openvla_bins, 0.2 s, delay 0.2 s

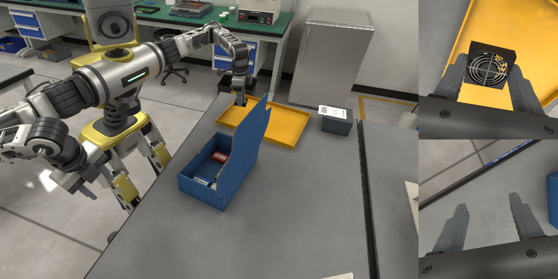R -279 118 662, 15 59 79, 54 -72 44, 50. L 136 -170 1111, 10 78 61, 29 -61 74, 49. Base. Camera 702, 1 -77 -64

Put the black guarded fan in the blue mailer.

128 128 128 128 128 128 115 120 151 99 128 140 136 89 128 128 128
